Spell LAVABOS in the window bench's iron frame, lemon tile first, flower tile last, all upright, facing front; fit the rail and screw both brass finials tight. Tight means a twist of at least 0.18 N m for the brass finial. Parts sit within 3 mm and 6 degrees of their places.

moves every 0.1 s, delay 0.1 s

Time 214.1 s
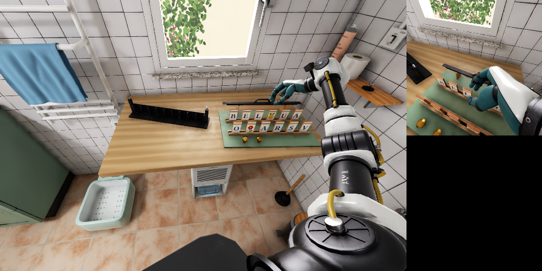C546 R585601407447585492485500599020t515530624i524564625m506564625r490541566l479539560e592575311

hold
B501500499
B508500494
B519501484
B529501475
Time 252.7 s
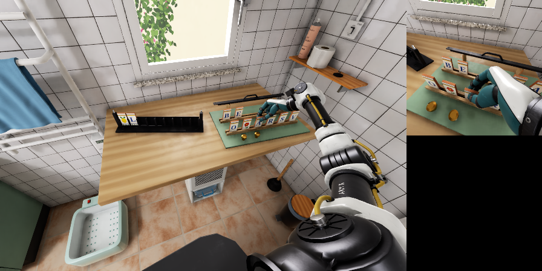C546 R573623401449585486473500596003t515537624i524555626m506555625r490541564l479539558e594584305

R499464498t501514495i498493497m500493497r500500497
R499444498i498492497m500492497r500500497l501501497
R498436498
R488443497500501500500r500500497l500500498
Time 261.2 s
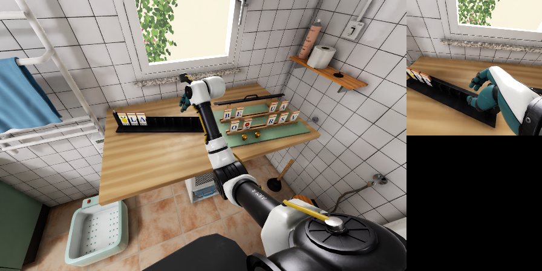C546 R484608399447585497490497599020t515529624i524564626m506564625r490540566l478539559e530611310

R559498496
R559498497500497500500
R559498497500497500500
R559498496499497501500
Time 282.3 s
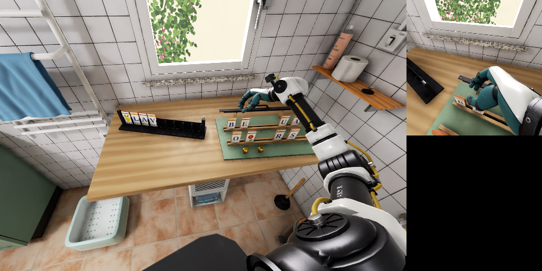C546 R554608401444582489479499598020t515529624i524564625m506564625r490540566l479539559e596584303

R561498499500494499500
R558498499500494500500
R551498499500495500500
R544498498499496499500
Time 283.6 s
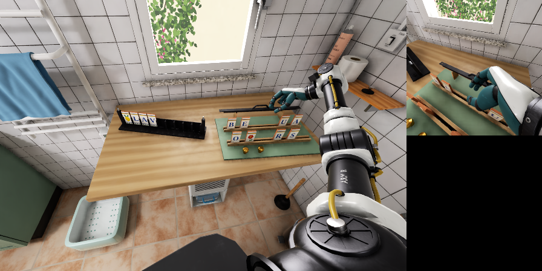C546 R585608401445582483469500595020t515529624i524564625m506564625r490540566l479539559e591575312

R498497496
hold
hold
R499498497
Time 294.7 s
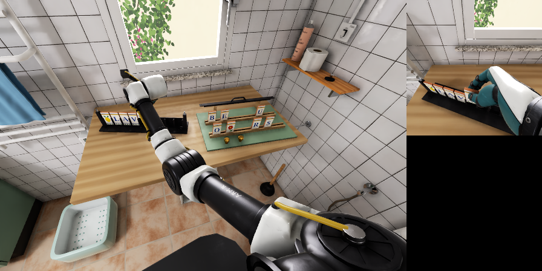C546 R429607399442582501501499600002t515538625i524555626m507555625r490543556l478542551e491592305

R498502501502502502500
R499503501
R499503502
R499503501
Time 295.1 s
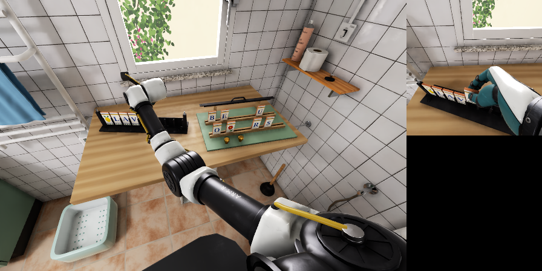C546 R428608400441580504503498600002t515538625i524555626m507555625r490543556l478542551e491592304

R500503501
R500503499
R500504499
hold
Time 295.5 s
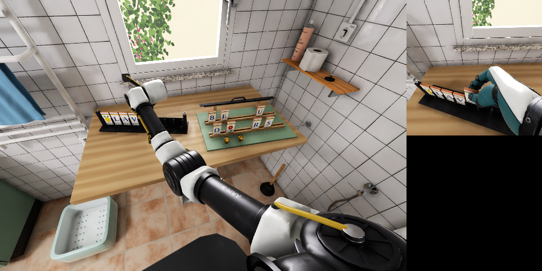C546 R428610401441580503503498600002t515538625i524555626m507555625r490543556l478542551e491592304

R500500498
hold
hold
hold
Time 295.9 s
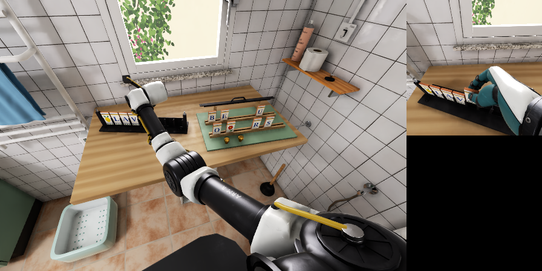C546 R428611401441580504503498600002t515538625i524555626m507555625r490543556l478542551e491593304

hold
R499514498
R499528498
R500531498
R500517499
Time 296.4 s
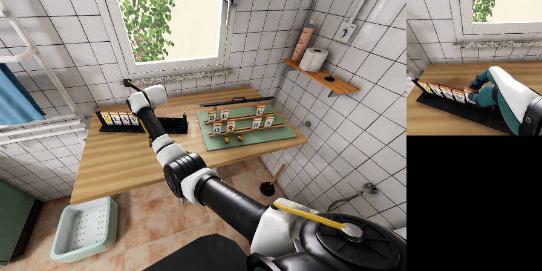C546 R428618401441580503503498600002t515538625i524555626m507555625r490543556l478542551e492595303

R500506499
hold
hold
Rt501511497i499495498m499495498
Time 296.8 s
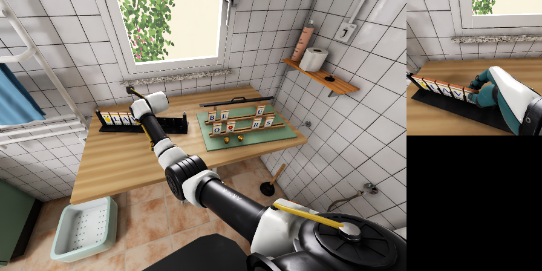C546 R428621401441580504503498600002t515538625i524555626m507555625r490543556l478542551e492595303

R499498499t500504499i500498499m500498499
Rt500499500i500501500m500501500
Rt500497500i500503500m500503500
Rt500495500i500505500m500505500
Ri500506500m500505500r500498504l501498503
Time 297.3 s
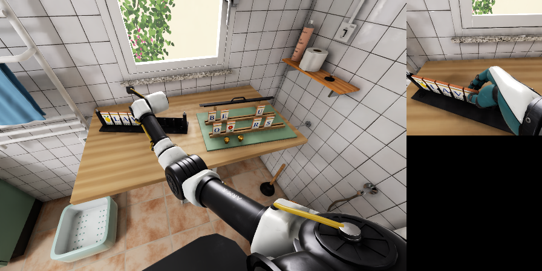C546 R428621401441580503503498600009t515534625i524558626m507558625r490543556l478542551e492595303

Rt500498500i500504500m500503500r500499504l501497504
Ri500501500r500498507l500499504
R500498498l500499502
R501497498r500499505l500500502
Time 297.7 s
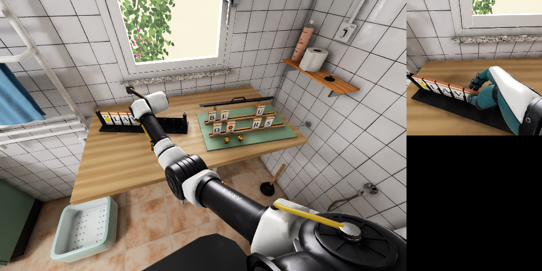C546 R428621401441580504503498600014t515532625i524561626m507561625r490540563l478540555e492595303

Rr500500502
Rr500500502l501500502
hold
Rl500500502
Rl500500502
R500486498t500497500i500503500m500503500
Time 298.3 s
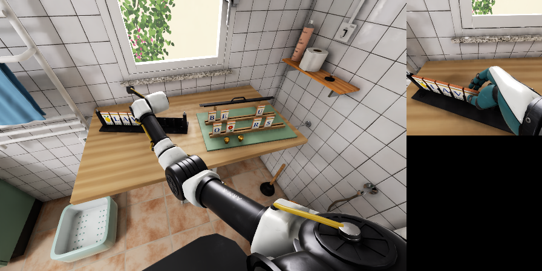C546 R428621401441580503503498600014t515532625i524561626m507561625r490540566l478540559e492595303

R502466499
R514456500501499500500m500503500
R533465501500497499500
R550483502500496498500
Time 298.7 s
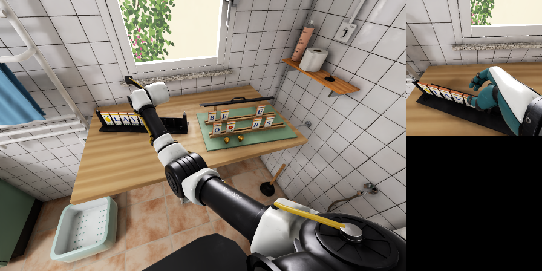C546 R434609401441581503502497600020t515529625i524564626m507564625r490540566l478540559e494595305

R557493503500495498500
R559497503500495499500
R559498503499495499500
R557498503499495498500
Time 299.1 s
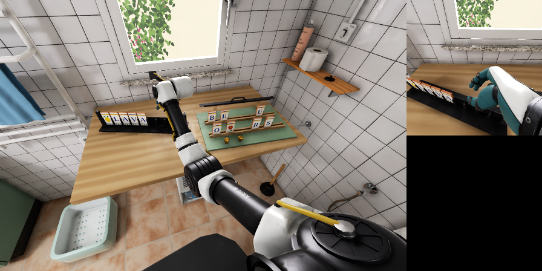C546 R456608403442582499496498600020t515529625i524564626m507564625r490540566l478540559e508603309

R558498504499495498500
R558498503500495498500
R559498503500495499500
R558498503500495499500
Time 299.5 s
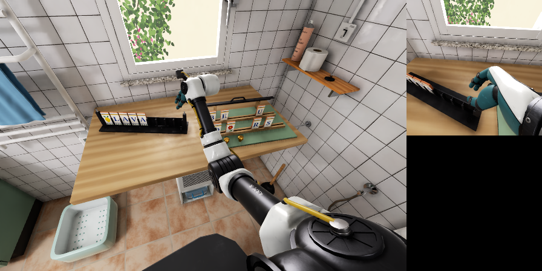C546 R478608405444583496489498599020t515529625i524564626m507564625r490540566l478540559e525606313

R559497504499495498500
R559497504499495498500
R558497503500495498500
R558499503500495499500
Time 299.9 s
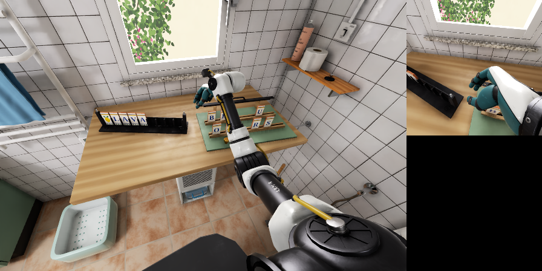C546 R500608407447584491483499599020t515529625i524564626m507564625r490540566l478540559e545604316

R559498503500495499500
R548498502500496499500
R526497500
R506498499
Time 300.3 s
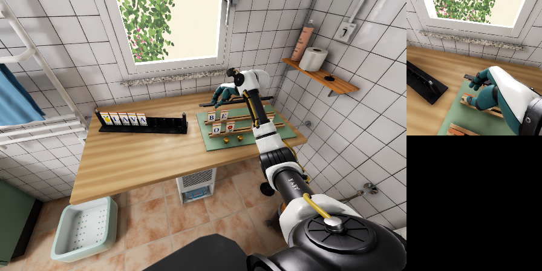C546 R518608408448585489478499597020t515529625i524564626m507564625r490540566l478540559e560599317

hold
hold
hold
hold
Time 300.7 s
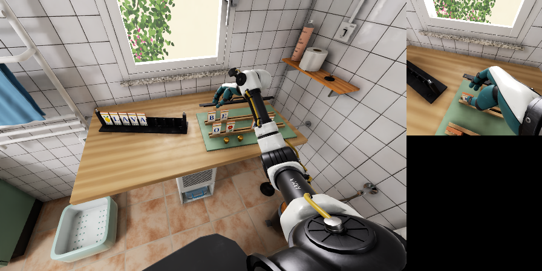C546 R518608408448585489478499597020t515529625i524564626m507564625r490540566l478540559e561599317

R493509501
R486520503
R484526503
R490524502t500508500i500494500m500495500
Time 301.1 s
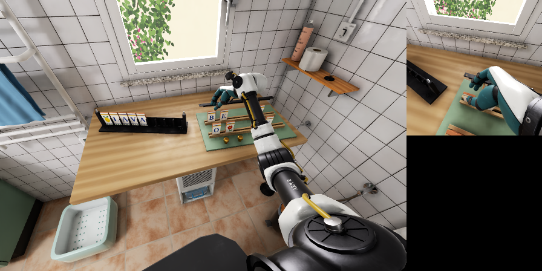C546 R515614410448585488477499597020t515529625i524564626m507564625r490540566l478540559e556601316

R497522500
R499520499500500500500t500507500i500493500m500494500
R500513498t500507499i500493499m500494499
Rt500506500i500493500m500494500
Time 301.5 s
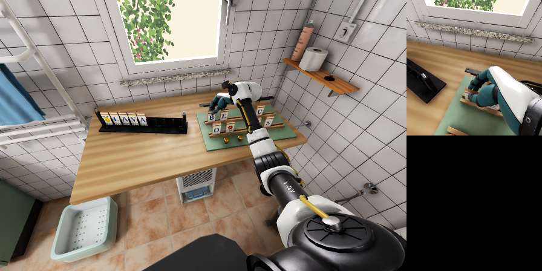C546 R514622410448585488477500597005t515537625i524557626m507558625r490540566l478540559e555604315

Rt500501499i499498499m500495500
Rt501506498i498497498m499499499
Rt501512495i498495497m499497497r500501498l501500498
Rt502518494i498493498m499495497r500500497
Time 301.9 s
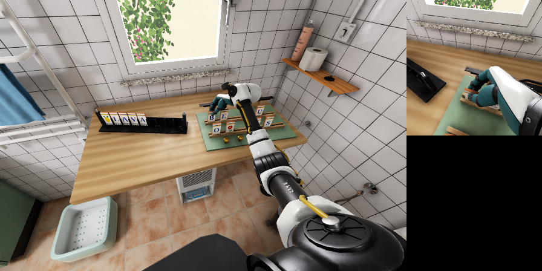C546 R514622410448585488477500597003t515538625i524555626m506556625r490540565l478540559e555604315

Ri499492497m500494497r500500497l501500497
R500486498t501515495r500500497
R500465498i498491497r500500497l501500498
R499445499i498492497r500500497l500500498
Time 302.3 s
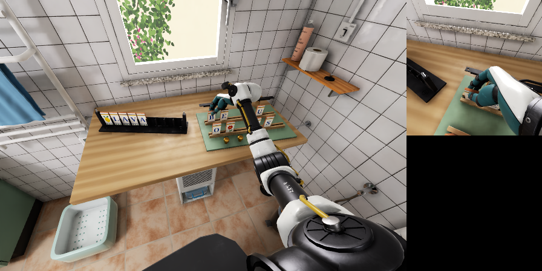C546 R514618410448585488478500597002t515539625i524555626m507556625r490540562l479540556e555603316

R499436498
R489442496500501500500r500501497l500500498
R473455493500502500500
R456472490500503500500m499493497r500501497l500501498
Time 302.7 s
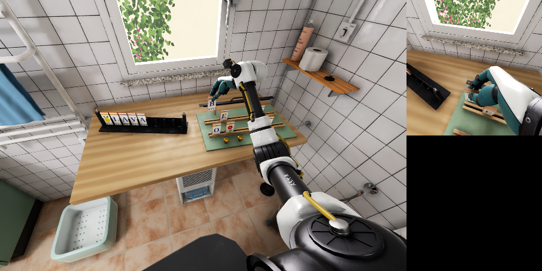C546 R510597409448585489479500598002t514539625i524555626m507557625r490541558l479540553e551596321

R446486489500504500500
R441494488500505500500
R440498487500506500500t502515495r500501499l500501499
R440498487500506500500
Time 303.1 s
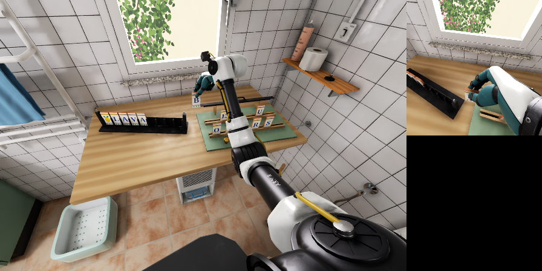C546 R489594405447585492485500599002t514539625i524555626m506557625r490541557l478541552e532599319

R441498487500505500500
R439498487500505500500r499502499
R440498487500505500500
R439498487500505500500
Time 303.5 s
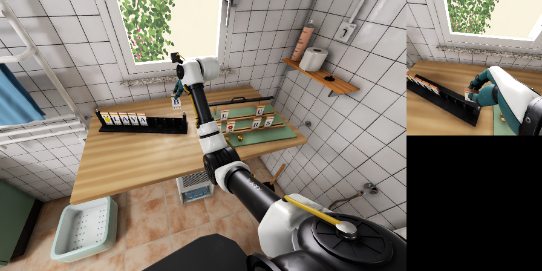C546 R466594400447585496492500600002t514539625i524555626m506556625r490543556l478542551e511599314

R441498488501505500500
R442502489501505500500
R448509491500505500500
R462520497500504500500
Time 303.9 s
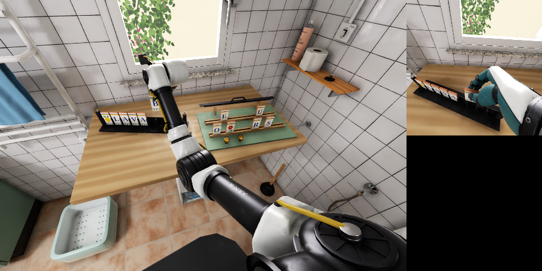C546 R445595397447585499499500600002t514539625i524555626m506557625r490543556l478542551e496595307

R481529504
R496528507
R502516504
hold
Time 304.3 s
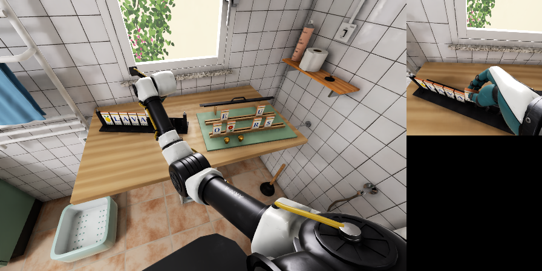C546 R440605399447585500500500600002t514539625i524555626m506557625r490543556l478542551e495596305

hold
hold
hold
hold
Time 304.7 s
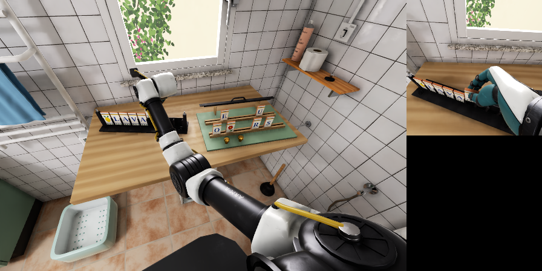C546 R440605399447585501500500600002t514539625i524555626m506557625r490543556l478542551e495596305

R499500500500501499500
R499501501499503499500
R497502501499505499500
R497502501499505499500
R497503502499505499500
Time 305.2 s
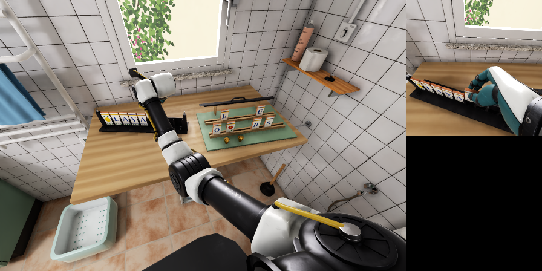C546 R439606399448585502505501600002t514539625i524555626m506557625r490543556l478542551e494595305

R499503502
R499503502499502500500
R500503501
R500504500500501500500
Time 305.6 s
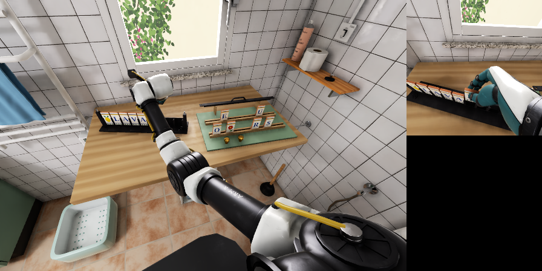C546 R439608401448586502509502600002t514539625i524555626m506557625r490543556l478542551e493594305

R500505499
R499504498
hold
hold
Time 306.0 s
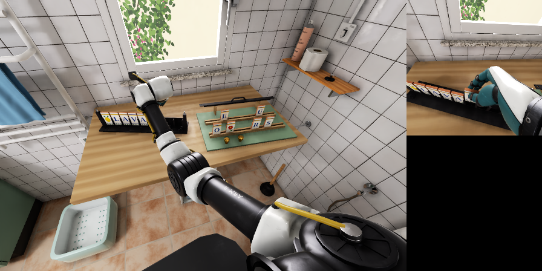C546 R439611401448586503509502600002t514539625i524555626m506556625r490543556l478542551e493595305

hold
R500514499
R500528499
R500531498
